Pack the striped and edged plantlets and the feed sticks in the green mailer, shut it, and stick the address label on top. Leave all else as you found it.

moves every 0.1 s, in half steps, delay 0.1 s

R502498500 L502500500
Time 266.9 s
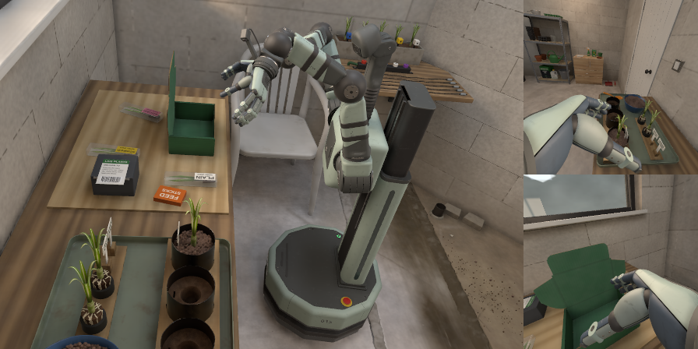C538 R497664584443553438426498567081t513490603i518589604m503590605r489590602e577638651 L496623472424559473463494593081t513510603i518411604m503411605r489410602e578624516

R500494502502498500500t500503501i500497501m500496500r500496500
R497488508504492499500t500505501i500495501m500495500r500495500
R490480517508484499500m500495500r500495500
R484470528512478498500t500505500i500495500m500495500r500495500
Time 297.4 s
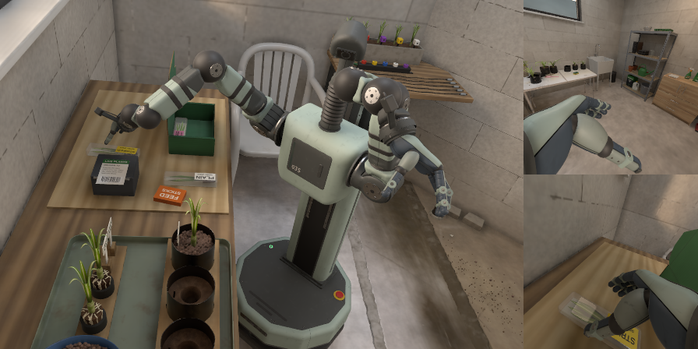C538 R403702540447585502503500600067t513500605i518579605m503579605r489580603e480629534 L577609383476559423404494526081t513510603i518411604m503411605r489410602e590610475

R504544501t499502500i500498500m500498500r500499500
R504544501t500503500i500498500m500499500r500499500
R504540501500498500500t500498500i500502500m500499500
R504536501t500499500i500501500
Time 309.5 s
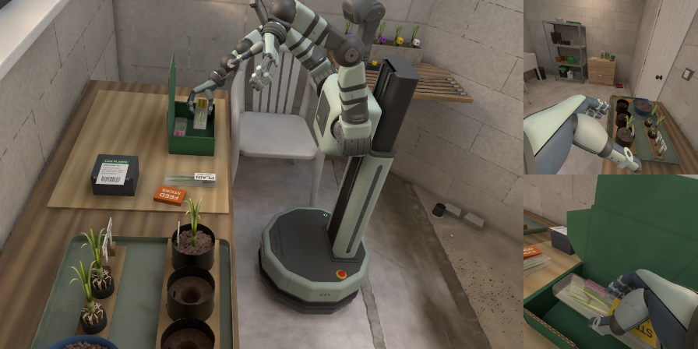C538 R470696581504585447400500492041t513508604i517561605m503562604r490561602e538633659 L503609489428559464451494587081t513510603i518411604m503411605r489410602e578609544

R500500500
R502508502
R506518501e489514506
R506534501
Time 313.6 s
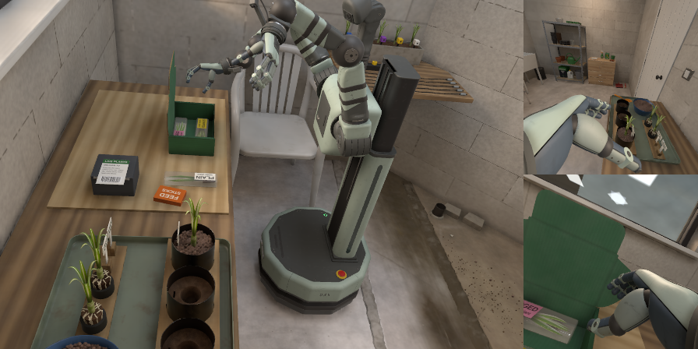C538 R462684612450575457413454519056t513505604i517574606m503573605r490574602e549631678 L503609489428559464451494587081t513510603i518411604m503411605r489410602e577610544

R472502578498518531500
R461502572496520529500
R449496557494520529500
R439488544494522529500
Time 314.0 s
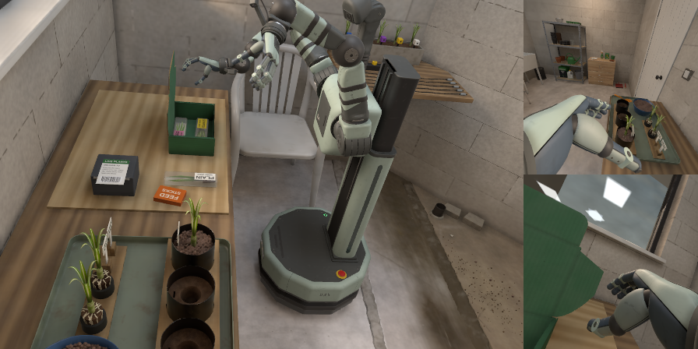C538 R453684628429560463430436533056t513505604i517574606m503573605r490574602e547638684 L503609490428559464451494587081t513510603i518411604m503411605r489410602e577610544

R431478531494522529500
R426470518494522529500
R428466507495520525500
R436466502495518523500
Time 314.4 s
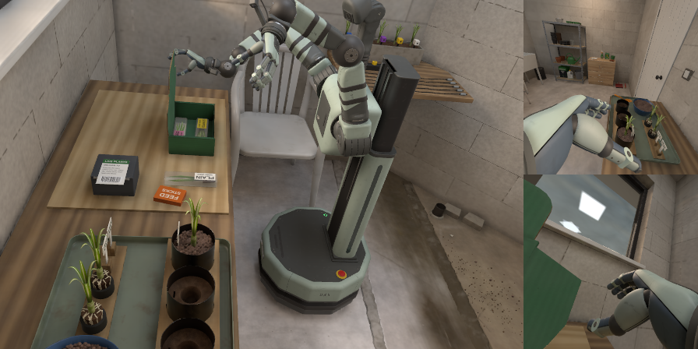C538 R436678633413542474451426545056t513505604i517574606m503573605r490574602e538643676 L503609490428559464451494587081t513510603i518411604m503411605r489410602e577610544

R456474502496514517500
R478484499499508508500
R492490499
hold
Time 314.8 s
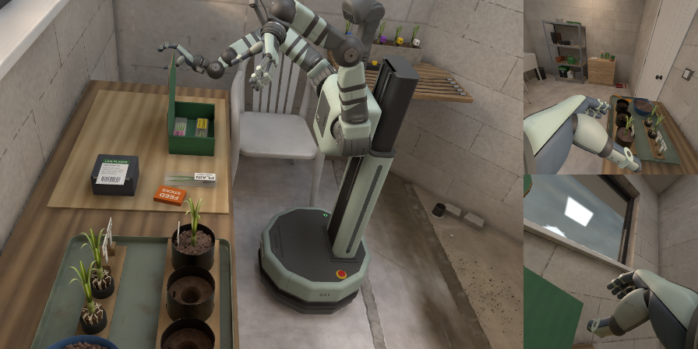C538 R428674634408534480460423550056t513505604i517574606m503573605r490574602e534646672 L503609489428559464451494587081t513510603i518411604m503411605r489410602e578610544

hold
hold
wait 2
L500504498
L483520496499504492500
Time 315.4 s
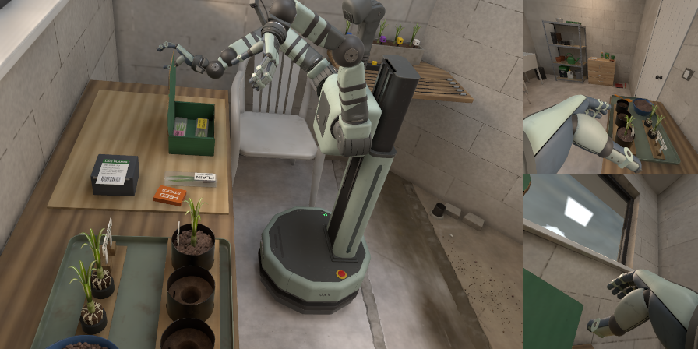C538 R428674634408535480460423550056t513505604i517574606m503573605r490574602e533646672 L502609489428559464451494587081t513510603i518411604m503411605r489410602e578610544

L454552490498512482500
L424590486498520472500e451516464
R502500498 L403628484499528462500e433526452
L395660487501534458500e425538447
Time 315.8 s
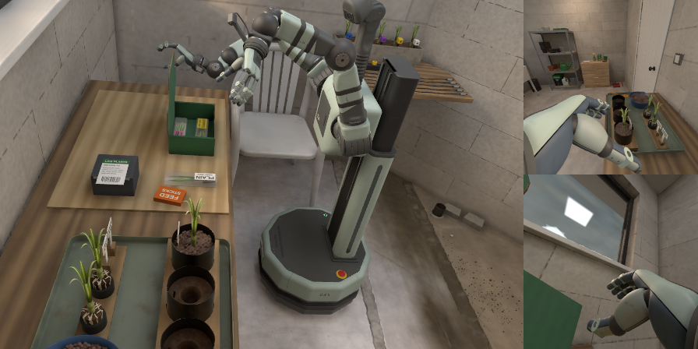C538 R428674634408535480460423550056t513505604i517574606m503573605r490574602e533646672 L487628487438573473465505593081t513510603i518411604m503411605r489410602e567613537

L397684495502540457500e422550442
L410698506505542461500e423560439
L429698513506540467500e430566441
L448684517509536473500e438568444
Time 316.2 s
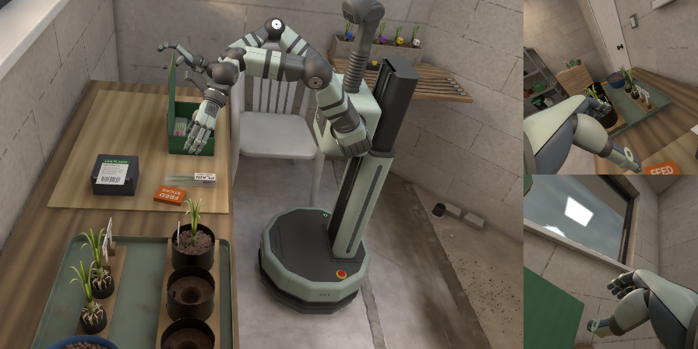C538 R428674633408535480460423550056t513505604i517574606m503573605r490574602e533646672 L467672489458590491497508600081t513510603i518411604m503411605r489410602e551625524

L466658519511530478500e451564452
L482624516510524487500e465554462
L492584513507516491500e477542475
L499542508503508496500
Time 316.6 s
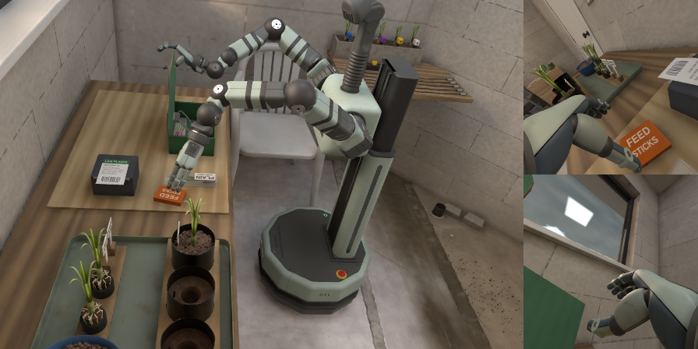C538 R428674633408535480460423550056t513505604i517574606m503573605r490574602e534645672 L461701492469595504516500599081t513510603i518411604m503411605r489410602e544637515

L503512504
L502500502
hold
hold
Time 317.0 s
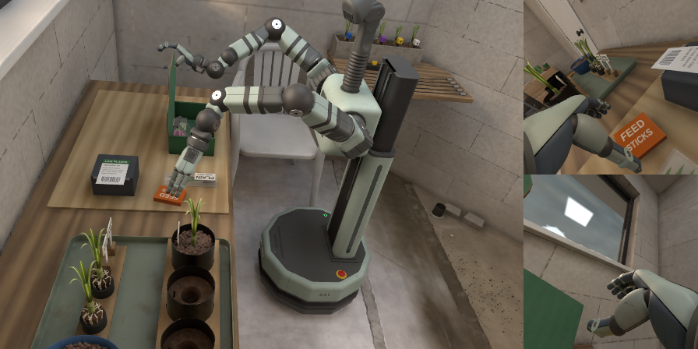C538 R429674634408535480460423550056t513505604i517574606m503573605r490574602e534645672 L461703493470595505517500599081t513510603i518411604m503411605r489410602e543637514

hold
hold
L504496499
L506496499
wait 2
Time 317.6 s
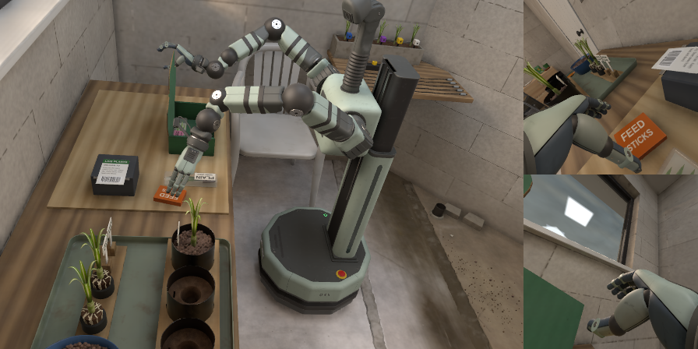C538 R428674633408535480460423550056t513505604i517574606m503573605r490574602e533645672 L461703493470595505517500599081t513510603i518411604m503411605r489410602e544637514

L502508502t500499500i500501500m500501500r500501500
L502520502t500496501i500504501m500504500r500504500
L502534502t500496501i500505501m500505500r500505500
L500544502t500496501i500503501m500501500r500504500
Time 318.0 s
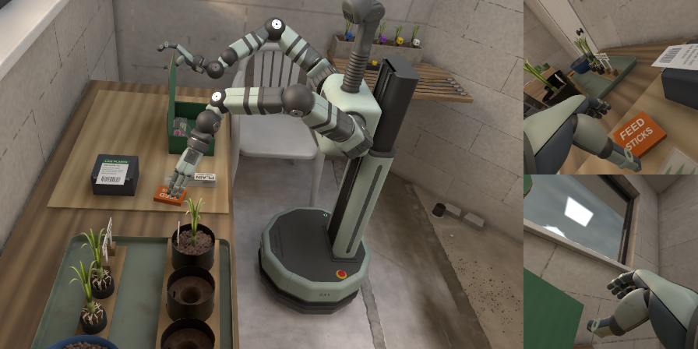C538 R428674633408535480460423550056t513505604i517574606m503573605r490574602e533645672 L461705493470595505516500599081t513509604i518413605m503412605r489411602e543638514

L502544500500498500500t500492501i500504501m500501500
L502540500t500498500i500501500m500502500r500501500
L502534502
L504528501
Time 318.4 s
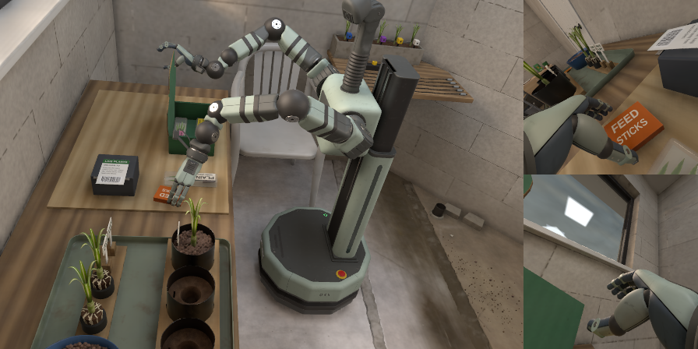C538 R428674633408535480460423550056t513505604i517574606m503573605r490574602e533645672 L461715493470595505516500599073t513502605i518417606m503415605r490415602e541642513

L504516499
Lt500501500
hold
hold
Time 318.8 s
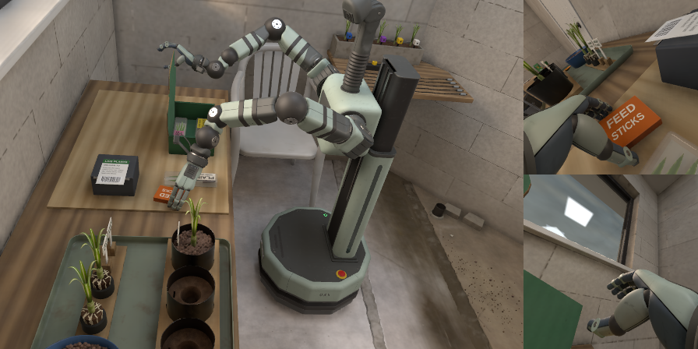C538 R429674634408534480460423550056t513505604i517574606m503573605r490574602e533645672 L461718493470595504516501599076t513505604i518417605m504416605r490415602e540644513

Lt500497500i500502500m500502500r499503500
Lt500494500i500505500m500505500r499506500
hold
Lt500495500i500504500m500506500r499507501
Lt500495500i500504500r499507501
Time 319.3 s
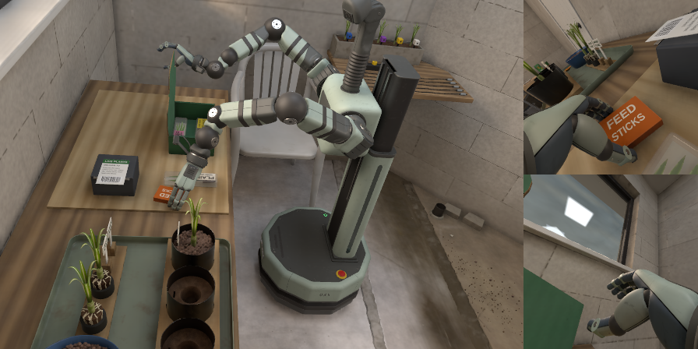C538 R428674633408535480460423550056t513505604i517574606m503573605r490574602e533645672 L461718493470595504516501599067t513500604i518421605m504418605r490417601e540644513

Lt500494500i500505500m500506500r499507501
Lt500495500m500505500
Lt500495500i500505500m500506500
Lt499500500i500499500
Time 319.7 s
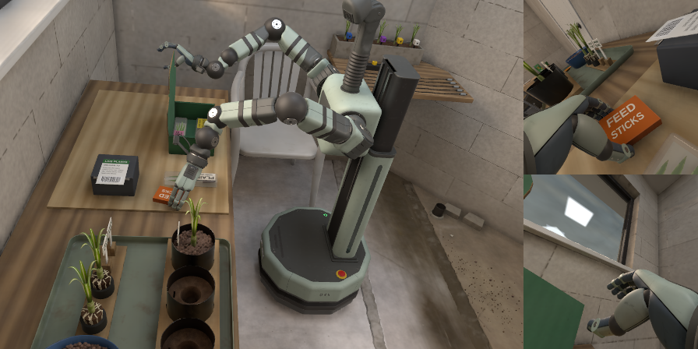C538 R429674633408535480460423550056t513505604i517574606m503573605r490574602e533645672 L461718493470595504516501599058t513495604i518425605m504424605r490418601e540644513

Li500499500m499505500
Lt500497500i500502500m499500500r499509501
Lt501491500i500505500m500501500r499512501
Lt501487500i500507500m500502500
Lt501487500i500507500m500503500
Li500508500m500505500
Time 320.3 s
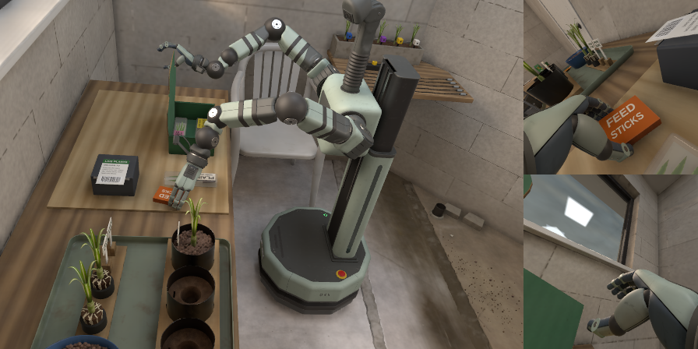C538 R429674633408535480460423550056t513505604i517574606m503573605r490574602e533645672 L461718493470595504516501599055t513493605i518426605m503425605r490421602e540644513

hold
hold
L503496506
L503484506
L504466512502506502500t500488499r500499500
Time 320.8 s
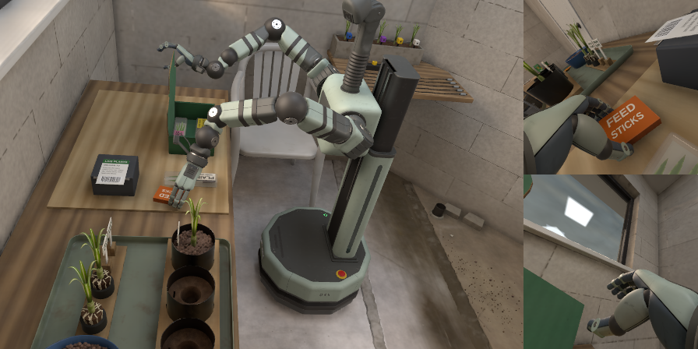C538 R428674633408535480460423550056t513505604i517574606m503573605r490574602e533646672 L461717493470595504516500599055t513494605i518427605m503426605r489426602e540643513

L509452519500514502500
L515446534500522500500
L516446546500528498500m500503500r500502500
L517448554498534498500
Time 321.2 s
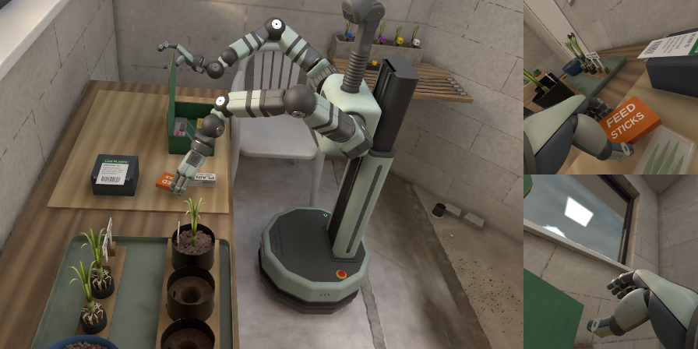C538 R429674633408534480460423550056t513505604i517574606m503573605r490574602e534645672 L463706500471595509531501595055t513494605i518426605m503426605r490424602e547635512

L517450556498536500500
L520454558498536498500
L520456560500536498500
L518462562500536498500
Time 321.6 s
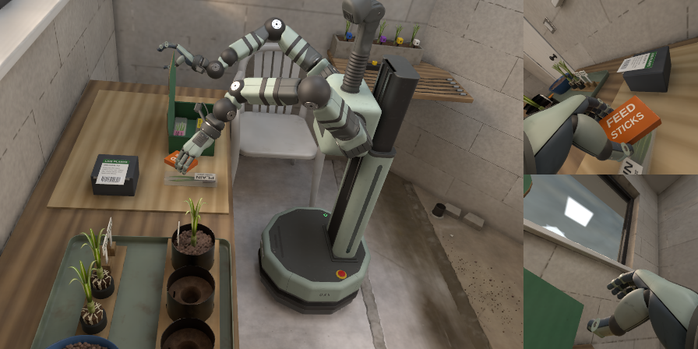C538 R429674633408535480460423550056t513505604i517574606m503573605r490574602e533645672 L467697512475596514553502584055t513494605i518427605m503425605r490425602e553629511

L515468567500536498500
L513474571500536498500e510492501
L510482575502536498500
L506492578502536498500
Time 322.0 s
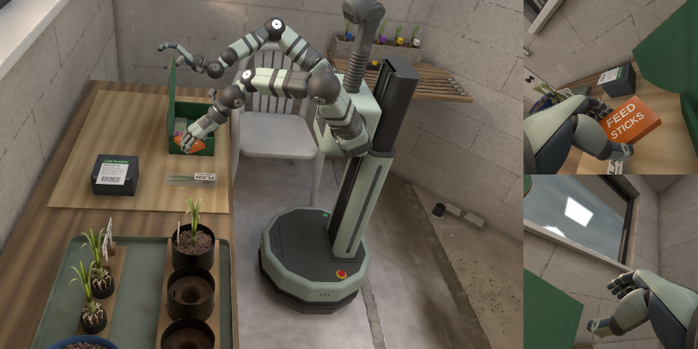C538 R428674634408535480460423550056t513505604i517574606m503573605r490574602e533646672 L470690530482596520577501564055t513494605i518427605m503425605r490425602e559624511

L501500583502536498500
L496508589504536497500
L490512594504536499500
L486516593504536501500
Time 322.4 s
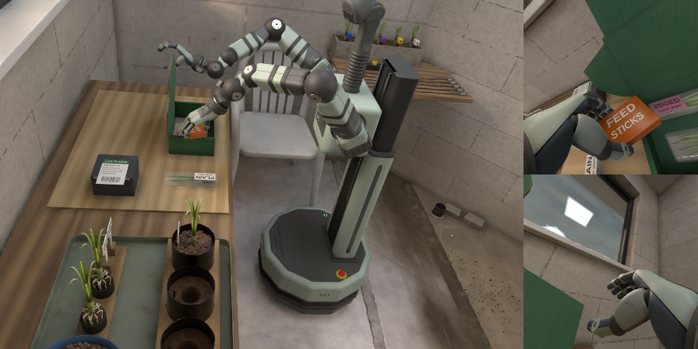C538 R428674633408535480460423550056t513505604i517574606m503573605r490574602e533646672 L469692549490596526592499540055t513494605i518427605m503425605r490425602e556625515

L482516593504536501500
L480518591504534501500
L481516585504530503500
L486512564503524504500
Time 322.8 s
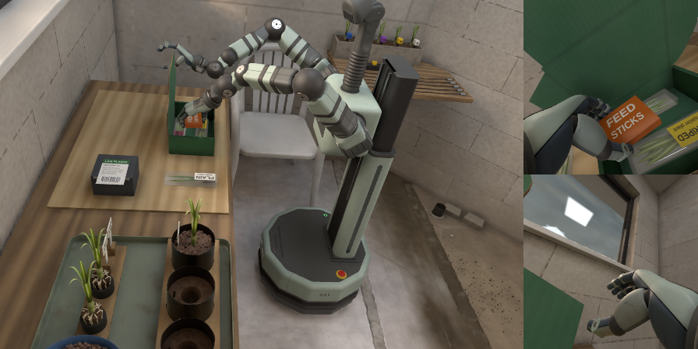C538 R428674634408535480460423550056t513505604i517574606m503573605r490574602e533646672 L465696570496595530599499515055t513494605i518427605m503425605r490425602e548629522

L491508541502516502500
L496502519
hold
L504498497500500502500
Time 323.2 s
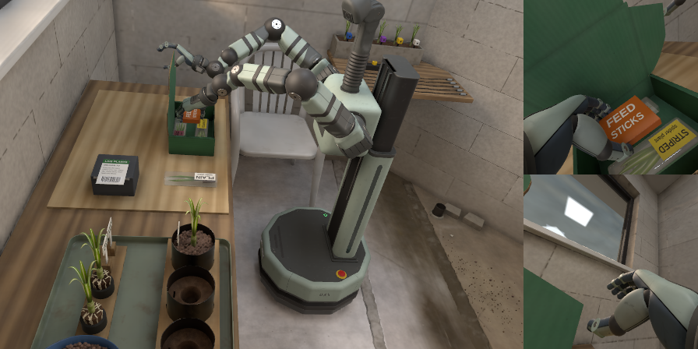C538 R428674634408535480460423550056t513505604i517574606m503573605r490574602e533645672 L463697576498595531600500508055t513494605i518427605m503425605r490425602e546631525

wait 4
L502498498
hold
L502500498
hold
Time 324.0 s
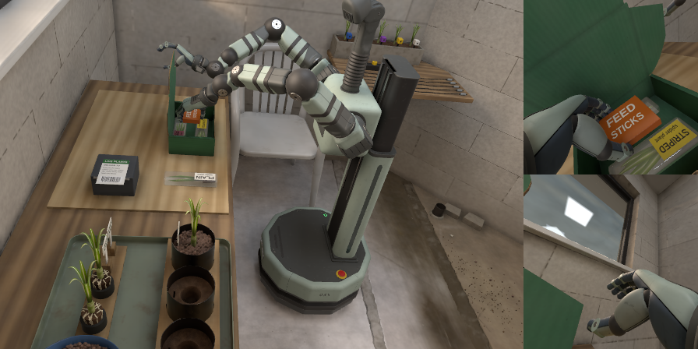C538 R428674634408535480460423550056t513505604i517574606m503573605r490574602e533645672 L463697576497595531600500508055t513494605i518427605m503425605r490425602e546631524

L502498498
hold
L500502498
L496508501
L492520501
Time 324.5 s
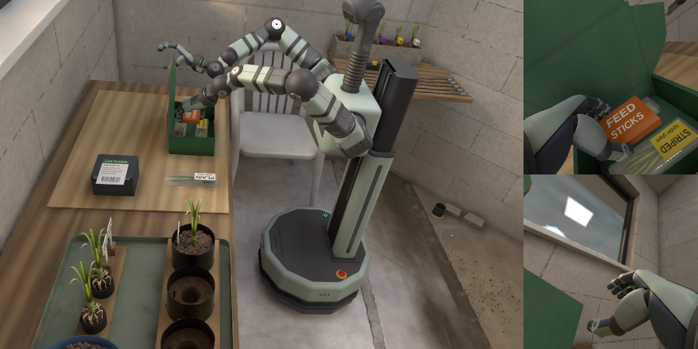C538 R429674634408535480460423550056t513505604i517574606m503573605r490574602e533645672 L462698575497595531600500508055t513494605i518427605m503425605r490425602e545631524

L492534499
L494542499
L498542500
L504536499
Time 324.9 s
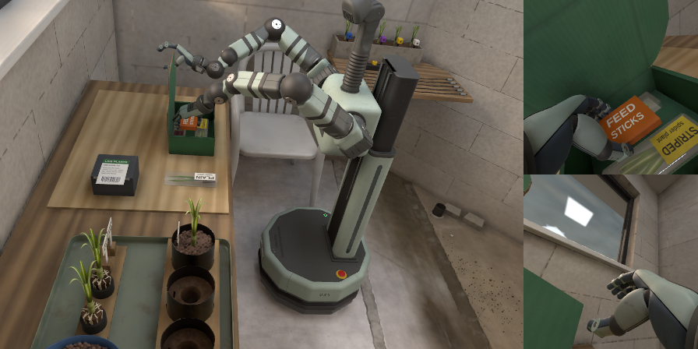C538 R428674634408535480460423550056t513505604i517574606m503573605r490574602e533645672 L461707576497595531600500508055t513494605i518427605m503425605r490425602e542635525

L504524499
L502512500500498500500
hold
hold
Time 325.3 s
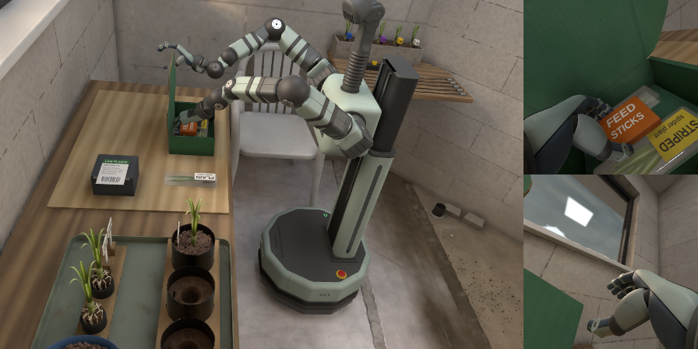C538 R429674634408535480460423550056t513505604i517574606m503573605r490574602e533645672 L461710576497595531600500508055t513494605i518427605m503425605r490425602e541637525

hold
R498498500 Lt500494500i499504500m501502500r500501500
R496496501498500502500 Lt499500500i500500501m500501500r499500500
R496496499 L504498497t500501500i500499500m500499500r500499500
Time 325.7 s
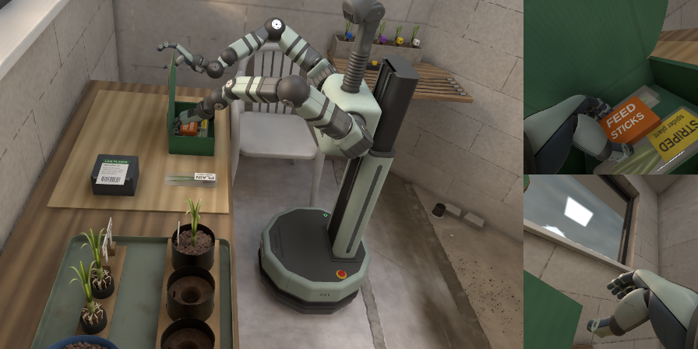C538 R428674634408534480460423550056t513505604i517574606m503573605r490574602e533646672 L461710576497595531600501508056t513494605i517426605m504425605r490425602e541637525

R496496499 L504492497
L502474498t501500500i500499500m500498500r500498500
L502456500t500501500i500499500r500498500
L507444495501498506500t500504500i500495500m500495500r500495500e515482492
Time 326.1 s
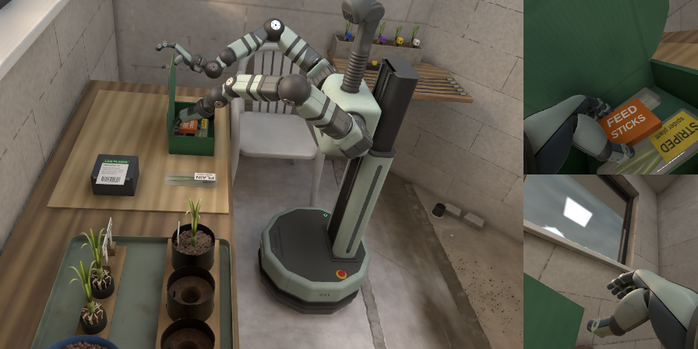C538 R427674634408534480461423550056t513505604i517574606m503573605r490574602e533646671 L461707575497595531600500508059t513496604i518424606m504424605r490423602e542636525

R504496501 L513442488501496510500i500496500m500496500r500497500e522478483
L519452477502494518500t500504500i500497500m500498500r500499500e529478472
L526468468501490526500e531480462
L531478460502488532500t500501500m500501500
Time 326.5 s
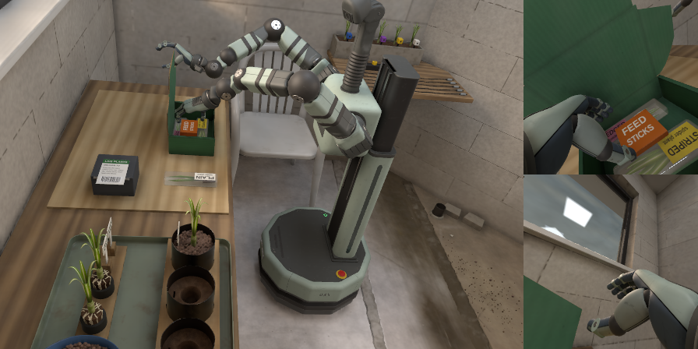C538 R427673634408534480461423550056t513505604i517574606m503573605r490574602e533646671 L464695571483593531598514514067t513500605i518420606m503420605r490420602e549629519

L532482451504488534500
L531482444504488534500
L530482438504488534500
L525480428504488534500
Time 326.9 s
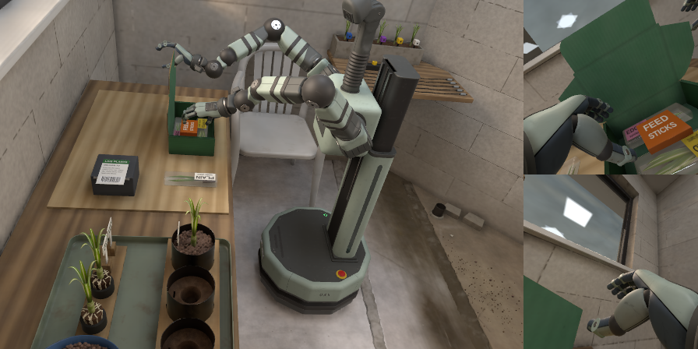C538 R427673634408534480461423550056t513505604i517574606m503573605r490574602e533646671 L470691559456584531590538523067t513501605i518420606m503421605r490420602e558627507

L518478421504488534500
L505476415504488534500
L491476414504486532500
L471474419506484531500
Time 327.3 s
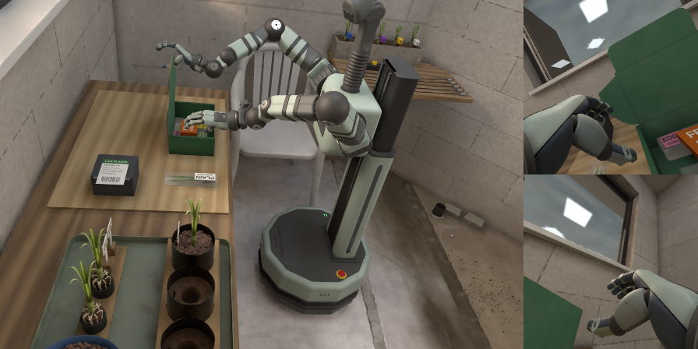C538 R427673634408534480461423550056t513505604i517574606m503573605r490574602e533646671 L470685540434569528574558533067t513501605i518420606m503421605r490420602e565633491

L454472425506482531500
L437472438506480529500
L423472452506478528500
L413474469504476528500
